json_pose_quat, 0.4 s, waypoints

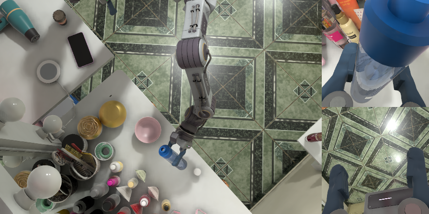R 308 45 321, 0 0 -100, 0 -100 0, 72. L 463 575 131, 88 32 -34, 11 -84 -53, 39. Base. Camera 496 557 1378, -10 -12 -99, -77 64 0
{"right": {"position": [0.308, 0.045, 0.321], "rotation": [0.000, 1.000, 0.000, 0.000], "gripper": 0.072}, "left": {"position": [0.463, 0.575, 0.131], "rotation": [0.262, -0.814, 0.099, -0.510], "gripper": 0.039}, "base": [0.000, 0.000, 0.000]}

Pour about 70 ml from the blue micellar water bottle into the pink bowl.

{"left": {"position": [0.459, 0.551, 0.119], "rotation": [0.331, -0.790, 0.215, -0.469], "gripper": 0.038}}
